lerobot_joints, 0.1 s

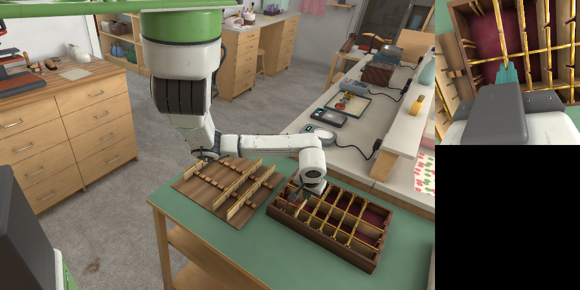R joints -61 36 90 104 -16 -90 -61, 790 -22 897, 36 17 -92, 43 -90 0, 4. Torso joints 589. Base. Camera 151 -481 1616, 39 71 -59, 89 -45 4
{"j1.pos": -61.1, "j2.pos": 36.3, "j3.pos": 90.5, "j4.pos": 104.3, "j5.pos": -16.1, "j6.pos": -90.0, "j7.pos": -61.0, "grip.pos": 4, "t1.pos": 588.8, "forward.pos": 0.0, "left.pos": 0.0, "turn_left.pos": 0.0}

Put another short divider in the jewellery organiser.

{"j1.pos": -61.4, "j2.pos": 35.3, "j3.pos": 91.3, "j4.pos": 102.3, "j5.pos": -15.1, "j6.pos": -87.9, "j7.pos": -60.9, "grip.pos": 0, "t1.pos": 588.7, "forward.pos": 0.0, "left.pos": -0.1, "turn_left.pos": 0.0}
